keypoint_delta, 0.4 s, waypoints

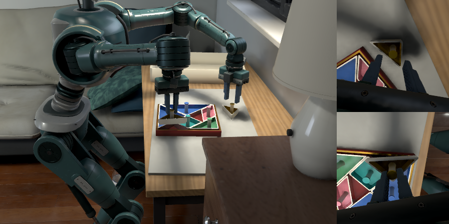R 15 593 1306, 0 100 -1, -96 0 -29, 16. L 254 612 1465, 0 100 -1, 71 0 -70, 41. Base. Camera 695, 0 42 91, 100 -1 0

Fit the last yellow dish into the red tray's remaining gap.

R502513511487499493516500507 L508508510499501499500501500 B500500500
